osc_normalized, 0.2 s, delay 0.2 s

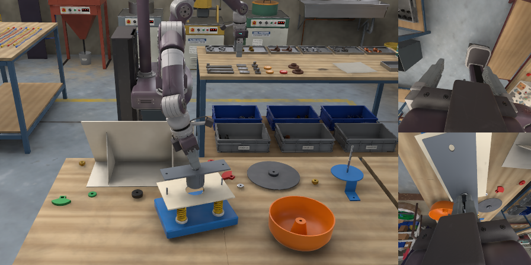R 143 -644 220, 30 8 -95, -27 96 0, 10. L 399 300 333, 0 0 -100, 0 -100 0, 94. Base. Camera 96 -1803 914, 5 89 -45, 100 -4 2

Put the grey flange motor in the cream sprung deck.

[-0.003, 0.006, -0.073, 0.001, 0.002, 0.007, 0.99, 0.000, 0.000, 0.000, 0.000, 0.000, 0.000, -1.00, 0.000, 0.000, 0.000]
